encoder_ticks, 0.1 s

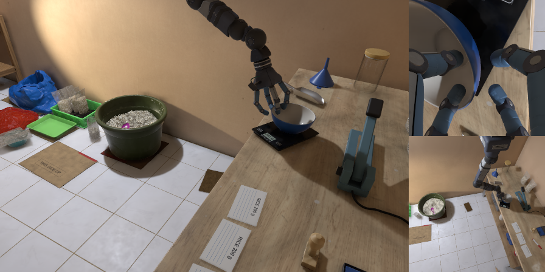R joints 10 -22 98 0 -49 -135, 264 -48 876, 45 -8 -89, -49 81 -32, 46, tips 0 -31 147, 31 0 147, 0 31 147, -31 0 146. Torso joints 597. Base. Camera 463 -1017 1410, -36 74 -57, 88 46 4
2160,1797,3165,2053,1488,515,46,0,-31,147,31,0,147,0,31,147,-31,0,146,597,0,0,2048

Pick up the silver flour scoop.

2160,1798,3165,2053,1488,515,45,0,-31,147,31,1,147,0,30,146,-31,0,146,597,0,0,2048
